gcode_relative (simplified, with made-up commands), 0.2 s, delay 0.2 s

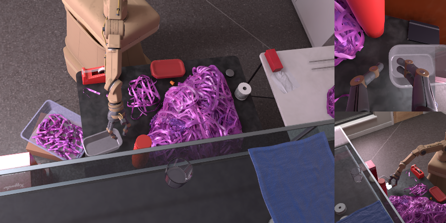R 503 -323 59, 54 -27 -80, -29 -95 13, 26, tips 0 -21 122, 10 20 123, -10 20 123. Camera 914 -679 1445, -24 38 -89, 66 74 14

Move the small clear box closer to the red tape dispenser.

G91 G1 X0.7 Y-0.3 Z-1.8 A0.0 B0.0 C0.0 S12.8
M100 (thumb) 0.0 2.5 0.0
M100 (index) 0.0 -2.9 0.0
M100 (middle) 0.0 -2.9 0.0
